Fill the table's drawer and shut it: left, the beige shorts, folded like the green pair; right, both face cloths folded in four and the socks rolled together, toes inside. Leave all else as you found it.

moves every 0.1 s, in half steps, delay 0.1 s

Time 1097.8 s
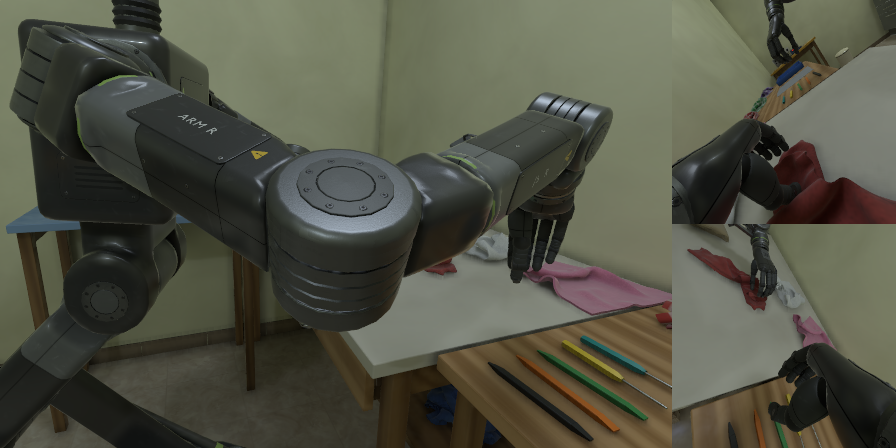C515 R565546380500600500542500591037t515521624i521573625m504573625r488573622l472575609e498516311 L559573473517593467458537583048t515485624i521423626m504422625r487422621l473420610e468527517

L497496503527500512500
L496496505529500513500
L496496505529500513500
L495498502528500515500
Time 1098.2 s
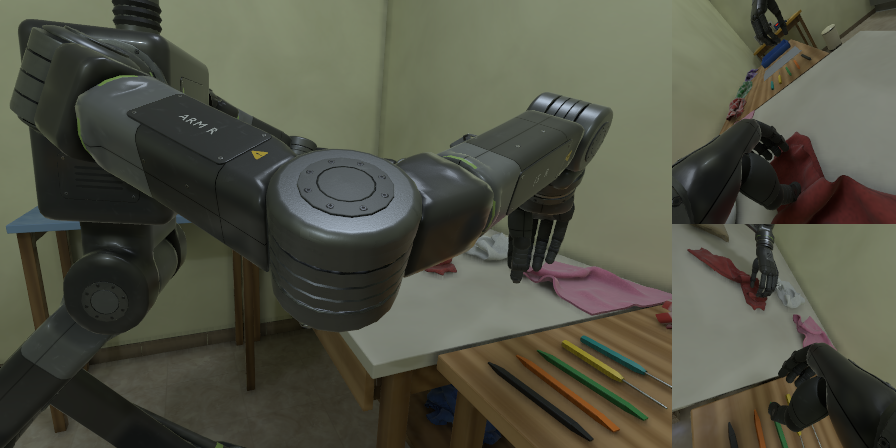C515 R565546380500600500542500591037t515521624i521573625m504573625r488573622l472575609e498516311 L558573474507599485455517588047t515484624i521423626m504422625r487422621l473420610e472521518

L496500500528500515500
L497500501525502512500
L498498499520500509500
L498500499518500508500
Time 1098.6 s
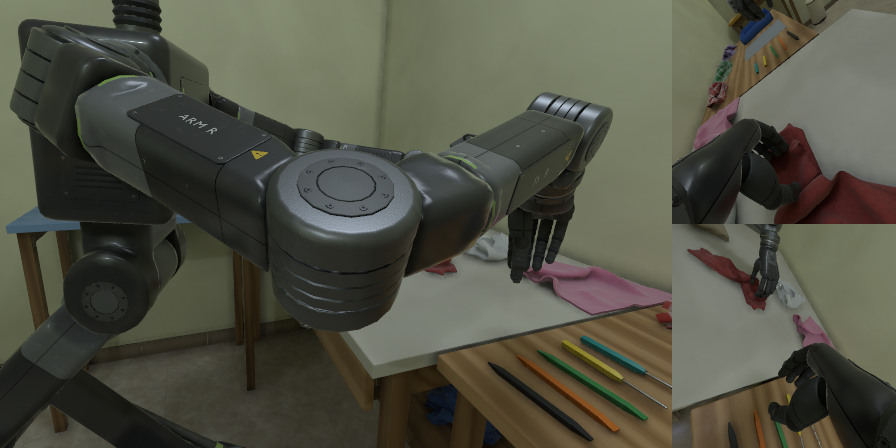C515 R565546380500600500542500591037t515521624i521573625m504573625r488573622l472575609e498515311 L558573475497600504455495589047t515484624i521423626m504422625r487422621l473420610e476515515

L498498499516500507500
L498496499513500506500
L499490497507500503500
L499486497505500502500e509484495
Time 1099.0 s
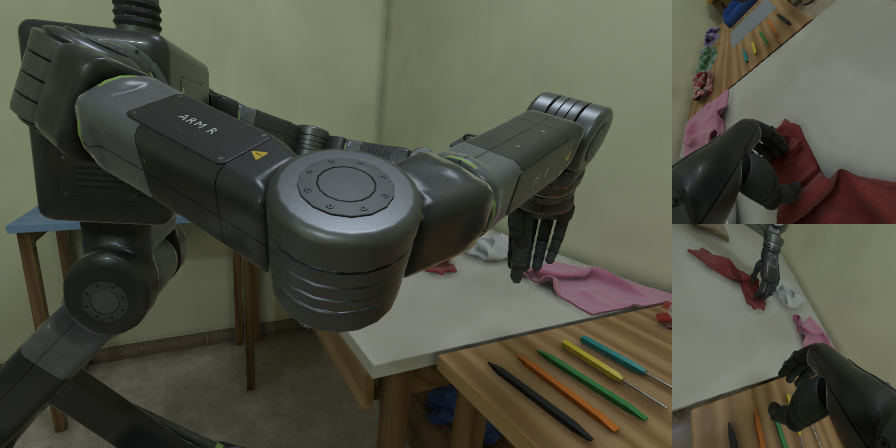C515 R565546380500600500542500591037t515521624i521573625m504573625r488573622l472575609e498515311 L557573476492598516456482588047t515484624i521423626m504422625r487422621l473420610e480513512

L501482498
L502478496502500501500
L500478496
L501476494
